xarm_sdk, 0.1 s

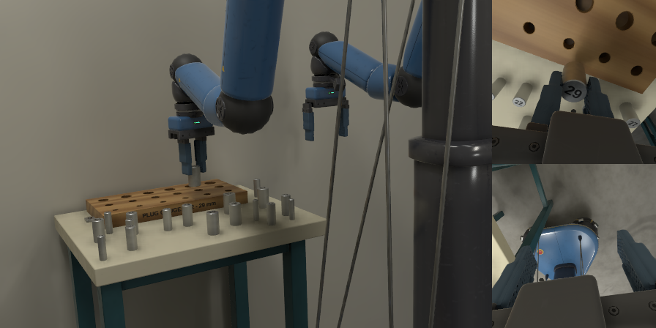R 526 -182 140, 0 0 -100, 0 -100 0, 94. L 508 197 103, 0 0 -100, 22 -98 0, 28. Base. Camera -715 649 358, 89 -42 -19, -44 -90 -5
right.set_servo_cartesian([525.6, -182.2, 140.2, 179.9, 0.0, 0.0])
right.set_gripper_position(850)
left.set_servo_cartesian([507.6, 197.3, 102.7, -179.8, 0.2, 12.7])
left.set_gripper_position(257)
base.move(0.0, 0.0, 0.0)

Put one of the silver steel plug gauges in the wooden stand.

right.set_servo_cartesian([525.6, -182.4, 140.1, 180.0, 0.0, 0.0])
left.set_servo_cartesian([552.6, 165.4, 103.3, -179.7, -0.1, 16.2])
left.set_gripper_position(5)
